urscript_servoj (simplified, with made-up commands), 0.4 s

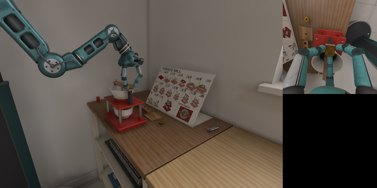R joints -41 22 101 -11 -85 -165, 448 288 234, 0 0 -100, -92 -39 0, 33, tips 0 -23 153, 24 14 152, -20 12 152. Torso joints 800. Base. Camera 662 -374 420, -22 92 -32, 97 23 -1
servoj([-0.7095, 0.3845, 1.7644, -0.1970, -1.4749, -2.8801])
rq_move(198)
set_thumb([0.000, -0.023, 0.153])
set_index([0.024, 0.014, 0.152])
set_middle([-0.020, 0.012, 0.152])
set_torso([0.800])
set_base([0.000, 0.000, 0.0000])

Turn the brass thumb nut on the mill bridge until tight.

servoj([-0.7203, 0.3877, 1.7615, -0.2508, -1.4918, -2.8048])
rq_move(241)
set_thumb([0.000, -0.008, 0.146])
set_index([0.008, 0.005, 0.144])
set_middle([-0.004, 0.002, 0.144])
